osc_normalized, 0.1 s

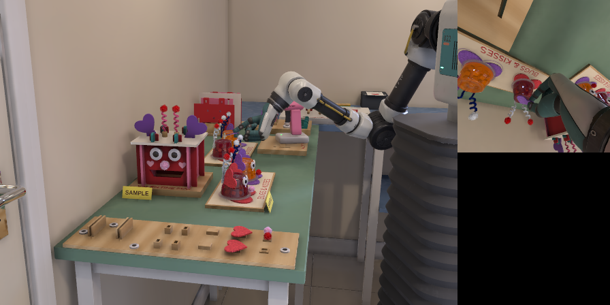R 527 -368 90, 92 -32 -24, -12 35 -93, 0, tips 15 41 124, 16 54 125, 6 44 67, -10 42 59, -22 40 53. Base. Camera 774 1088 434, -14 -95 -27, -99 15 0

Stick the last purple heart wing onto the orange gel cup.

[0.008, 0.010, -0.005, -0.047, 0.025, 0.051, 1.00, 0.000, 0.000, 0.000, 0.000, 0.000, 0.000, 0.000, 0.000, 0.000, 0.000, 0.000, 0.000, 0.000, 0.000, 0.000, 0.000, 0.000, 0.000]
